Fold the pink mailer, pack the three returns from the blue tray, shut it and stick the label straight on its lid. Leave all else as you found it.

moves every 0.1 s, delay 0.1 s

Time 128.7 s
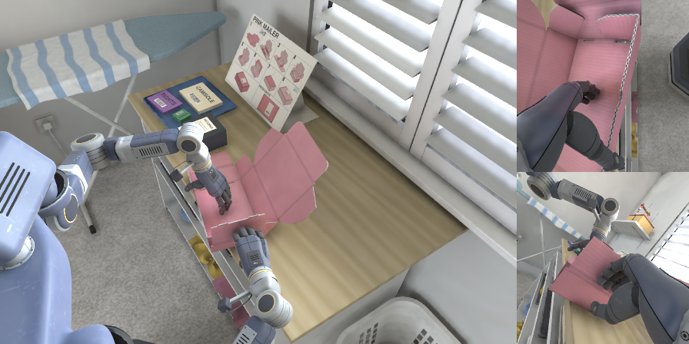C546 R484731408480576562477435572028t515525624i521569625m505569626r487569621l472571609e469742299 L455742455465592517416461538096t515514621i521386619m504389620r488391620l472393600e378700465

R492492522489501496500 L496508501m500498502
R492496521493500498500m499501500
R494500517497500499500
R495504513
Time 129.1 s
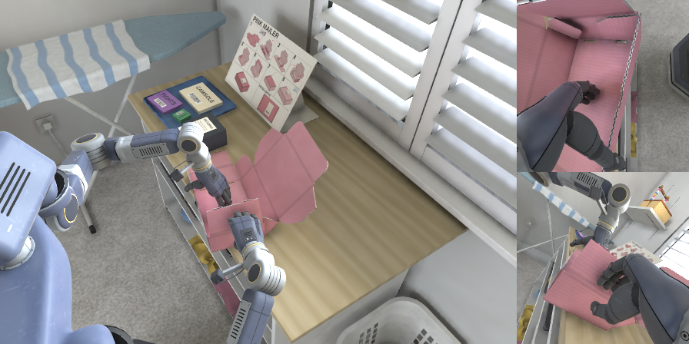C546 R481729416484583553475445580027t515525624i521565625m504568625r487569621l472571609e479737305 L455742455464592516416461538096t516515621i521386619m504389620r488391621l472393600e378700465

R496507510499500500500i500504501m500502501 L496506501
R497507507499500500500i500506501 L497494503
Ri500507502m500504501e502499500 L497480505
Ri500506502m500502501 L501464504500497500500t500505498i500501501m500499500r499495497l500496497
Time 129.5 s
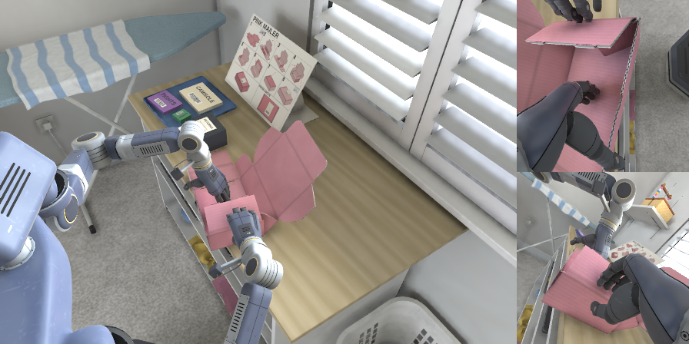C546 R480730419483583553475445580027t515525624i521566624m504568625r487569621l472571609e480736306 L454738457461591517417458537096t515514621i521386619m504387622r488391621l472393600e379698466

Ri500507502 L504455501500494496500
Rm500502501 L506465500500495497500e506481505
Ri500507501 L504485500500498499500e504488503
Ri500508501 Le503499500
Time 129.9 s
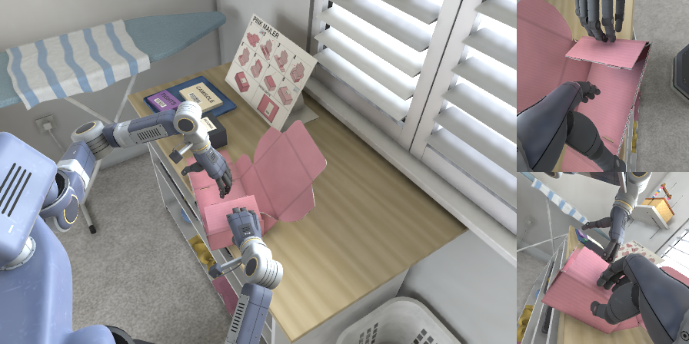C546 R480730419484583553475445580028t515525624i521567625m504570625r487569621l472571609e480736306 L456724457464592514413462532096t515519619i521387620m504386621r487386618l472389597e381691468

L500500500
hold
R499500500500500500500i500507501 L499500500
Rm500501501
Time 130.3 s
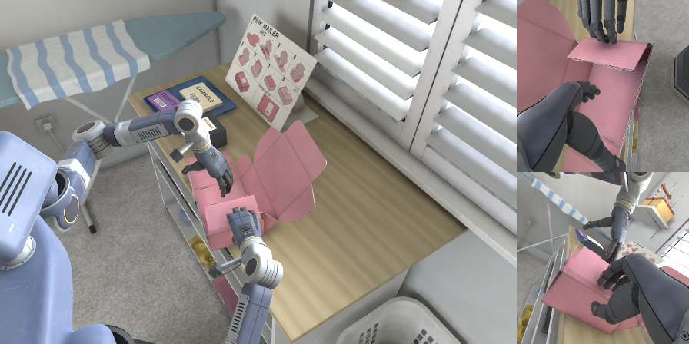C546 R480730419483583553475445580030t515525624i521570625m504570625r487569621l472571609e480736306 L457724457464592514413462532096t515519619i521387620m504386621r487386618l472389597e381691468

hold
Ri500504501
hold
Ri500503501
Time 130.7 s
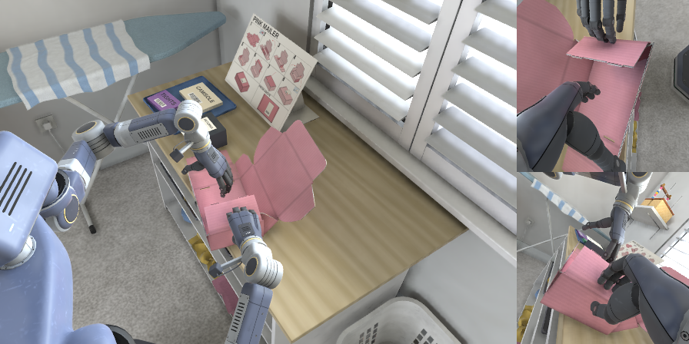C546 R480730419484583553475445580030t515525624i521571626m504569626r487569621l472571609e480736306 L456724457464592514413462532096t515519619i521387620m504386621r487386618l472389597e381691468

Ri500502501 L501497499
R498505500m500500499 L507488499500498498500
R498507500499500499500i500502500 L514479500500496496500
Ri500501500 L518473502500495495500
L522471504499494495500
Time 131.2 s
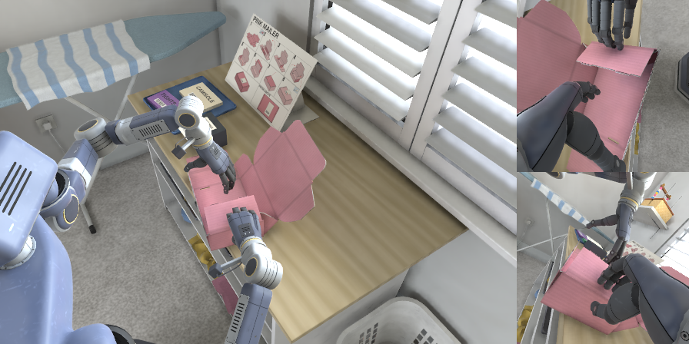C546 R480730419484583553475445580031t515525624i521572626m504569625r487569621l472571609e480736305 L461718457467594513411465529096t515519619i521387620m504386621r487386618l472389597e385688469

Ri500498500m500499500 L529471506499493495500e524482500
L535472507499493495500e527477499
Ri500497500 L537472507500493495500e529477497
L538471508500492495500
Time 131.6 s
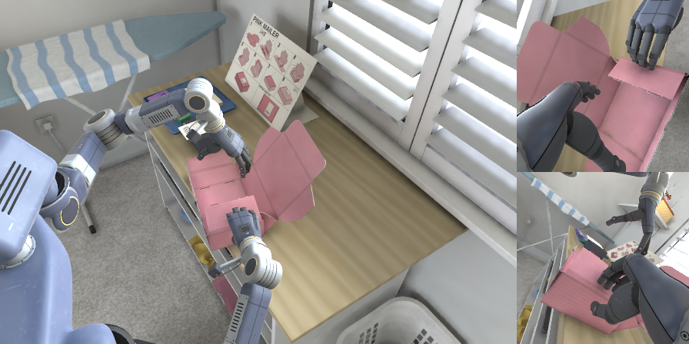C546 R480730419484583553475445580030t515525624i521572626m504569625r487569621l472571609e480736305 L475705459473596508406472519096t515519619i521387620m504386621r487386618l472389597e397679468

Ri500496500 L539471508499492495500
L539473508499492495500
Ri501496499 L540476509500492495500
Ri501496499 L541479510500492495500
